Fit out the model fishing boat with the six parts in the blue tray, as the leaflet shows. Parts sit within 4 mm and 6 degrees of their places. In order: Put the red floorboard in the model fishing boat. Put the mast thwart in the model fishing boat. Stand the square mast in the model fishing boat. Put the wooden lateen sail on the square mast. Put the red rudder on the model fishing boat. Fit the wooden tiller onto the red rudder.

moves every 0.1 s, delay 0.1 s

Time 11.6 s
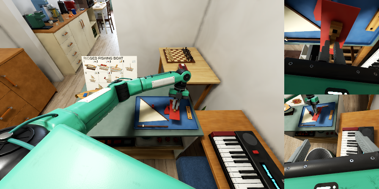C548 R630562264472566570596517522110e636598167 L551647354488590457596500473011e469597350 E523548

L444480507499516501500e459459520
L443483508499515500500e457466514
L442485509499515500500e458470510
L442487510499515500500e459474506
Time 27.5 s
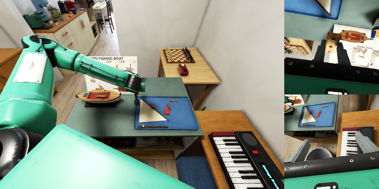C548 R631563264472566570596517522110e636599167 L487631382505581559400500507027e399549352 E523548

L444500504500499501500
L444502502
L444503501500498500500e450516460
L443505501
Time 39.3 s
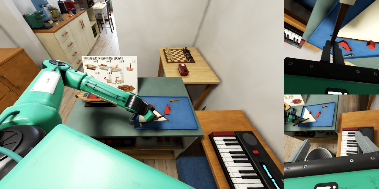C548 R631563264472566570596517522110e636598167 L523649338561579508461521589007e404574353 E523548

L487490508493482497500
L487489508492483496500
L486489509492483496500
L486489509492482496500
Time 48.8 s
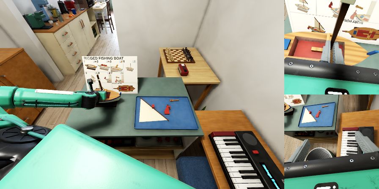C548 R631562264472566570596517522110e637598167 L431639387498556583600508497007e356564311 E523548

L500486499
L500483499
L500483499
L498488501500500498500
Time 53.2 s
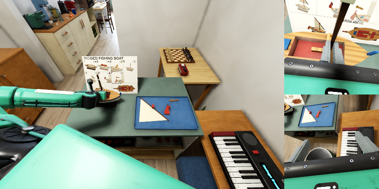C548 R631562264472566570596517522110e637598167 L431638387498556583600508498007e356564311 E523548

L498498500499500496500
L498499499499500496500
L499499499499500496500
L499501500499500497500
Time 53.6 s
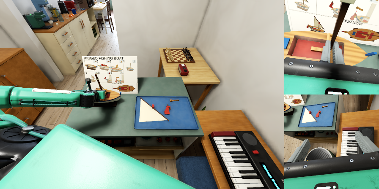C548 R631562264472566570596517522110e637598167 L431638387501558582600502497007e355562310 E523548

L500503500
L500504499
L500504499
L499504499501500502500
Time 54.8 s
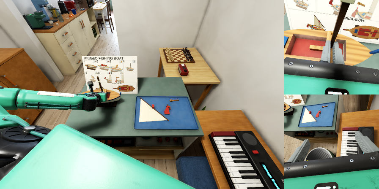C548 R631563265472566570596517522110e636598167 L431642387498555584600508497007e357566312 E523548

L498501500499499500500
L498501500498499499500
hold
L498501500499500500500
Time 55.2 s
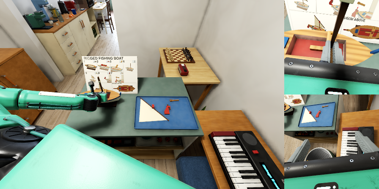C548 R631563265472566570596517522110e636598167 L431642387497554584599510498007e357567313 E523548

hold
hold
hold
L499500500500500500500
hold
hold
hold
L499499499
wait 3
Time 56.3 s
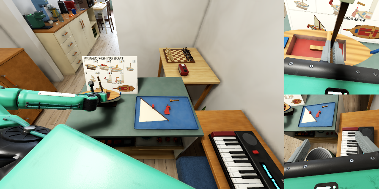C548 R631562264472566570596517522110e637598167 L431642387497555584600509497007e357566312 E523548

L499500499500500500515
hold
hold
L500499500
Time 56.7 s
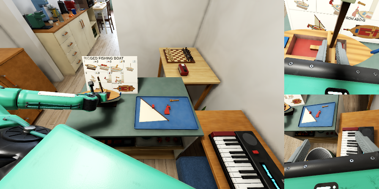C548 R631562264472566570596517522110e637598167 L431642387497555583600509497022e357566312 E523548

L500498499
L500495493
L500491485500500501500
L500488479
L500486478499500500500
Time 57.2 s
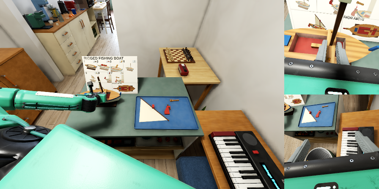C548 R631562264472566570596517522110e637598167 L431640383497555583599510497022e356565311 E523548

L507492483495499500500
L517499490489499500500
L530503493484500499500
L540501492482500499506
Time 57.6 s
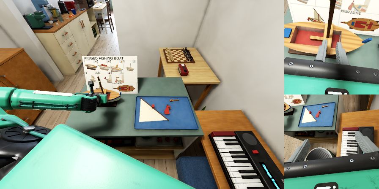C548 R631562265472566570596517522110e637598167 L438638377496566575600509497022e357566313 E523548

L547497487481499499500
L551493482481499499500
L552491477482500500500e536527539
L550490473483500500500
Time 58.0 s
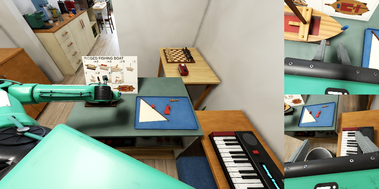C548 R631562264472566570596517522110e637598167 L456636371496582557600507496028e365575323 E523548

L548489468483500499500
L546490464482499499500
L545494468481499499500
L545499477481499500500e548516529
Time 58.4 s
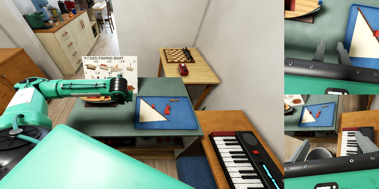C548 R631562264472566570596517522110e636598167 L476632357496594534600506494028e383585337 E523548

L547505492480499499500e549515525
L548510505480499499500
L547514514480499499500
L544517519481500499500
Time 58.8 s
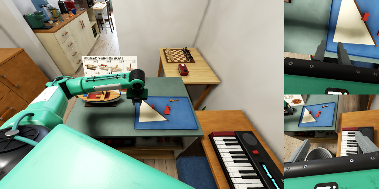C548 R631563264472566570596517522110e636598167 L496635354496600506600504494028e404592347 E523548

L540519522481500499500
L535520524481499499500
L530522525481499498500
L525523524482499498500
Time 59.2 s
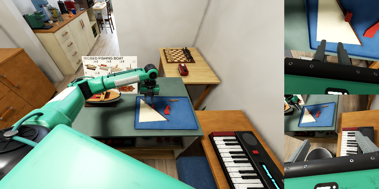C548 R631563264472566570596517522110e636598167 L513644363496597477600503494028e423598351 E523548

L519523520484499499500
L513523516487500499500
L507520511492500499500
L502516505
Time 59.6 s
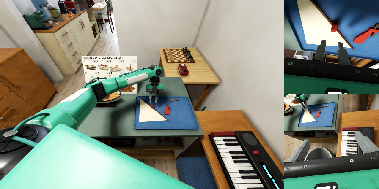C548 R631563264472566570596517522110e636599167 L521653371497589455600500494028e439602351 E523548

L500509502500500500500
L498504500
L498500500
hold
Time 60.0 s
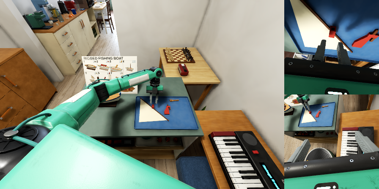C548 R631563264472566570596517522110e636599167 L522657372497589454600500494028e443603351 E523548

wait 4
L498499500
hold
hold
hold
L498506496
L498513493500499500500
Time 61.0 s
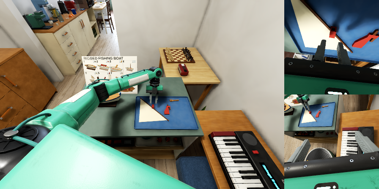C548 R631563264472566570596517522110e636599167 L521657372497589455600500494028e442603351 E523548

L498518494
L499518497
L499515498500500499500
L499511499
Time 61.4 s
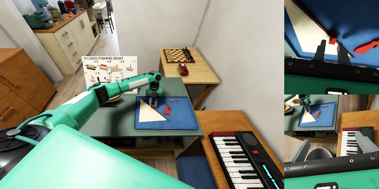C548 R631563264472566570596517522110e636599167 L521664370497589454600500495028e442606349 E523548

L499506499
hold
hold
L499499500500500500472
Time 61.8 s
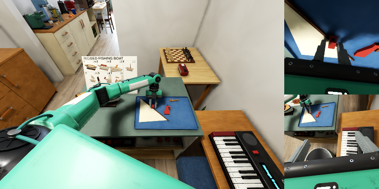C548 R631563264472566570596517522110e636599167 L521667370498589454600500495028e442607348 E523548

hold
hold
hold
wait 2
L499491499
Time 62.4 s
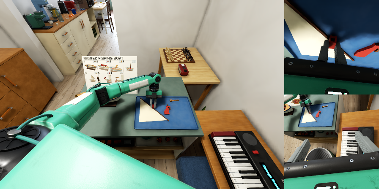C548 R631563264472566570596517522110e636599167 L521667370498589454600500495015e443607348 E523548

L499481500e497491505
L499469503502500500500
L499462506503500500500
L499455514507500500500
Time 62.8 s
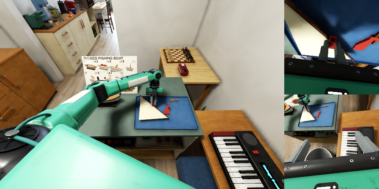C548 R631562264472566570596517522110e636598167 L521658371498590456600500495015e441604350 E523548

L499453521511500500500
L499452527515501500500
L497454531517501501500
L493456533518500501500e496469511
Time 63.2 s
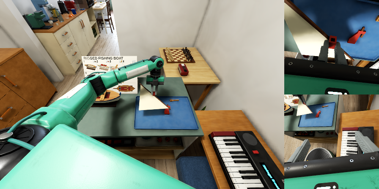C548 R631562264472566570596517522110e636598167 L522638381498596472600500494015e439595354 E523548

L490457534519500501500
L485458534519501500500
L481460533519501500500
L476463530519501500500
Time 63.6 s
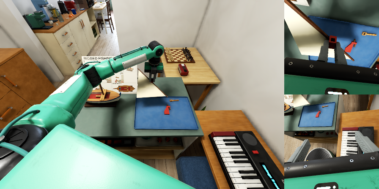C548 R631563264472566570596517522110e636599167 L518621395498600499600502494015e436583358 E523548

L471466526519500501500
L465469522519500501500
L461471518519501500500
L457474513519501500500e455488490
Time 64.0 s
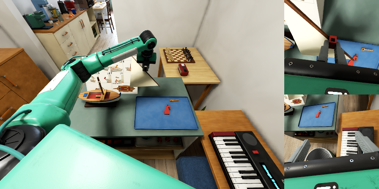C548 R631563264472566570596517522110e636599167 L505607406497596527600504494015e425576359 E523548

L452477509518500501500
L449482503518500501500
L447485498518501500500
L446488493518501500500
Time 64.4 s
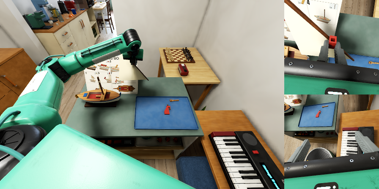C548 R631563264472566570596517522110e636599167 L486599410498586552600506495015e404572353 E523548

L447491490517500501500
L448494486516500501500
L449497483516500500500
L449499481517501500500
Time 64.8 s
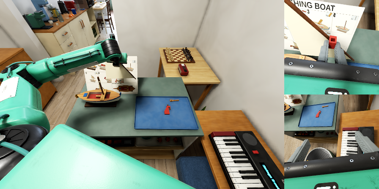C548 R631563264472566570596517522110e636599167 L464595406498570571600507495015e381570340 E523548

L450501479518501501500
L453504478517500501500
L458506477515500500500
L468508476512501500500
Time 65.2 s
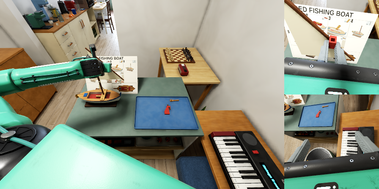C548 R631563264472566570596517522110e637598167 L444596398498550586600509497015e361563319 E523548

L477508477509501500500
L487507481505500500500
L494505486503500500500
L497503492
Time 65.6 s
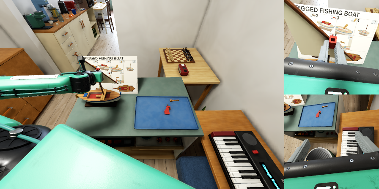C548 R631563265472566570596517522110e637598167 L435600390500540591600509497015e353555305 E523548

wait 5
L500499499
hold
L500500499
hold
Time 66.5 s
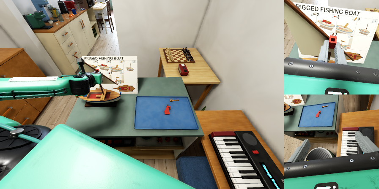C548 R631563264472566570596517522110e637598167 L435600389500540592600509497015e352554304 E523548

hold
hold
L499499498
L499500495
L499501494499500500500
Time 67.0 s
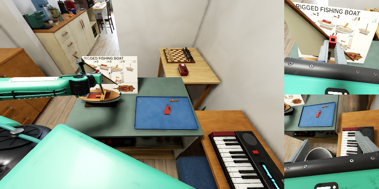C548 R631563264472566570596517522110e637598167 L435600388500540592600509497015e352555304 E523548

L499501493
L499502494499500499500
L499503495499500499500
L499504496
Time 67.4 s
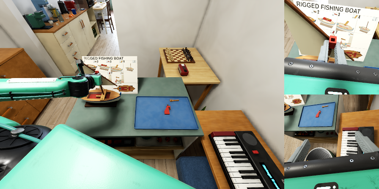C548 R631563264472566570596517522110e637598167 L434601386500541591600508497015e352554303 E523548

L498504498
L498504499
L499504499
L500505499
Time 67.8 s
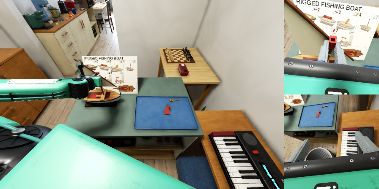C548 R631563264472566570596517522110e637598167 L434603386500541591600508497015e352554303 E523548

L499505500
L499505500
L499505500
L498505500499500499500
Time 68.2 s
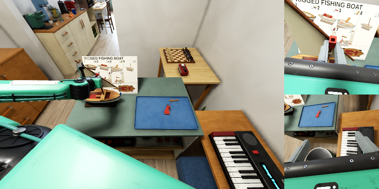C548 R631563264472566570596517522110e637598167 L434606386500541591600508497015e352554304 E523548

L498504500
L498504501499500499500
L498504501499500499500
L497504501499500498500
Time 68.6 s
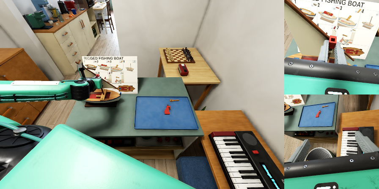C548 R631563264472566570596517522110e637598167 L433608387500543590600507497015e352554304 E523548

L497504501499500498500
L498504501499500499500
L498504501498500499500
L498505501
